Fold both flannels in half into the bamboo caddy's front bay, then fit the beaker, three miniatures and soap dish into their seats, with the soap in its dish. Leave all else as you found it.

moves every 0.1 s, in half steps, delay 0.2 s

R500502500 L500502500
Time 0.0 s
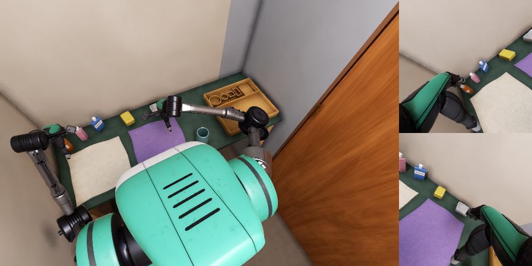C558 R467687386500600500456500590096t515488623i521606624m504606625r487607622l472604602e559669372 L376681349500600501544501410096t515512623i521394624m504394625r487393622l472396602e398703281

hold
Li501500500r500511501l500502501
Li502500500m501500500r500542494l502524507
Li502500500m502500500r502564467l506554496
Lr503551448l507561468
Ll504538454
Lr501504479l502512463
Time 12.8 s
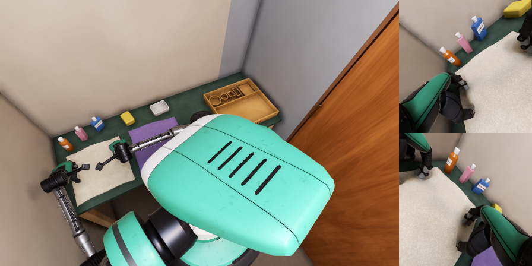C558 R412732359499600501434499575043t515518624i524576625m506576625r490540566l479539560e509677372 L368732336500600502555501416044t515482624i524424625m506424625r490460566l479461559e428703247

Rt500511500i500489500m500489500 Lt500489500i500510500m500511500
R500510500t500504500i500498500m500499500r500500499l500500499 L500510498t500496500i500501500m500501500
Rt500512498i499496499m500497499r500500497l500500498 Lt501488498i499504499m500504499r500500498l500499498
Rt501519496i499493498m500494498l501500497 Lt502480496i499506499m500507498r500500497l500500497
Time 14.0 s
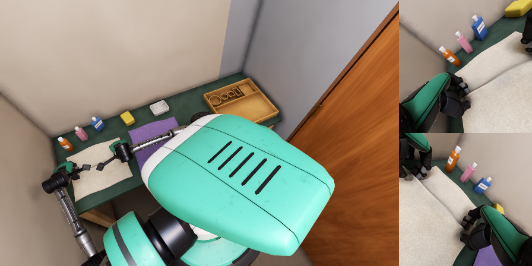C558 R412733359499600500433499574008t517540620i523565624m506563623r490540560l479540554e509678372 L367732336499600502555502416008t516459621i524436624m506437624r491460559l479461554e428703247

Rt500503500i499494499m500497500 Li499506499
Rt500503499i499493499m500496499r500501499l500501499 Lt500496499i499507498m500504499r499499499l500499499
Rt500504499m500496499l500501499 Lr499499499
Rm500496499r499501499 Li499507498m500504499l500499499
Ri499493498r499501499 Lm500504499r500499499
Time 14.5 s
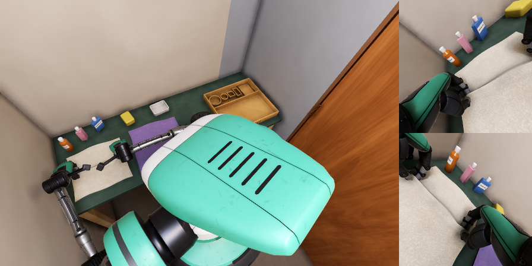C558 R412733359499600500433499574004t516543621i523562625m506561623r490541557l478541552e509678372 L367732336499600502555502417003t516457621i523438625m506440623r490459557l479459552e428703247

Rt500504499m499496499r499502499 Lt501496499i500507499l500499500
R502502496 L502502496r500499499
R502490496i499493498 L502490496i499507498m500505498
R502468498t500505499m500495499 L500468496t500494498i499507498
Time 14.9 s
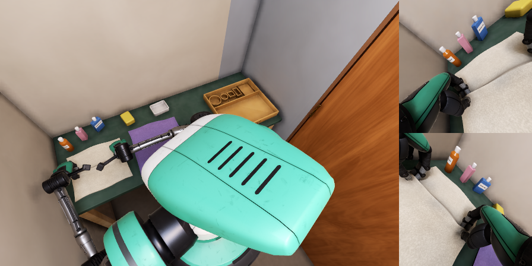C558 R412733359499600500433499574002t516543621i523560625m506559623r490543556l478542551e509678372 L368732336499600502555502417003t516458621i524439625m506441624r490457556l478458551e428703247

R502434500 L498434498m499505498
R500408502 L500408500i499506498
R500396502t500506498i499493499m500496499e488454518 L500394500
R500390500i499493498e486450516 L498388500i499506498
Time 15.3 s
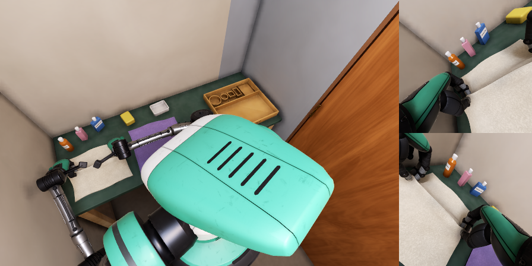C558 R412720359499600500433499574000t516543622i523559625m506558624r490543556l478542551e509674374 L368720335500600502555502416002t516458621i524441625m506441624r490457556l478458551e425701248

R500388500t500507497m500495498e484450512 L498386500
R500392498t500508497i499492498e482452508 L498388500
R500398500e482452506 L498394500
R500412500e484456502 L498410500
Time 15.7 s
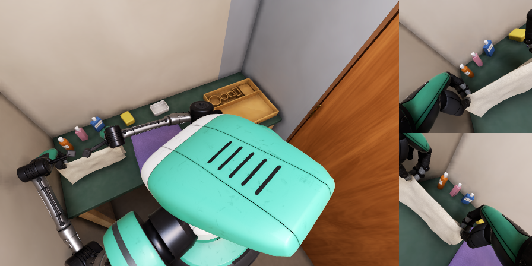C558 R412697359499600500433499574000t516543622i523559625m506557624r489543556l478542551e506664377 L368696335500600502555502416002t516458621i523441625m506442624r490457556l478458551e417694253

R500438500t500509497m500495498 L500436500
R502464500 L500462500
R502486500
Ri499492497m499495498
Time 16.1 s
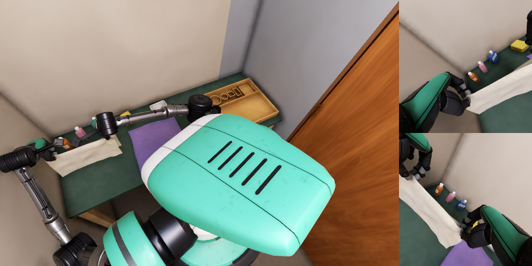C558 R412682359499600500433499574000t516542622i523558625m507556624r490543556l478542551e504657377 L368681335500600502555502416002t516458621i524441625m506442624r490457556l478458551e412688258

hold
hold
Rt500510496m500495498 B500500499
B500498491
